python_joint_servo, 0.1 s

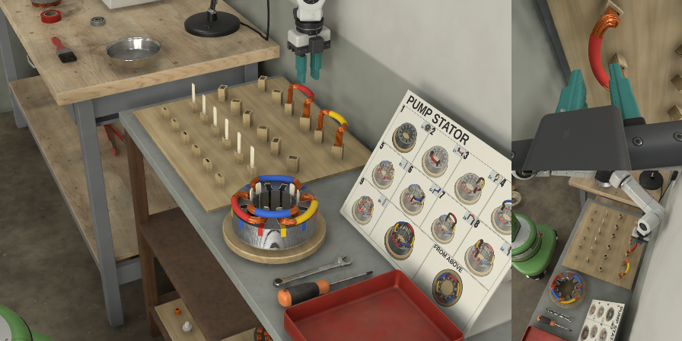R joints -30 75 92 62 -77 -81 63, 916 -51 136, 0 0 -100, -99 11 0, 28. Torso joints 534. Base. Camera -132 -1470 1007, 44 71 -55, 84 -54 -1
arm.servo_j([-0.526, 1.309, 1.603, 1.081, -1.348, -1.420, 1.108])
arm.gripper.move(0.028)
torso.move(0.534)
base.move(0.000, 0.000, 0.000)

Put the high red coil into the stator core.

arm.servo_j([-0.522, 1.302, 1.604, 1.071, -1.344, -1.414, 1.112])
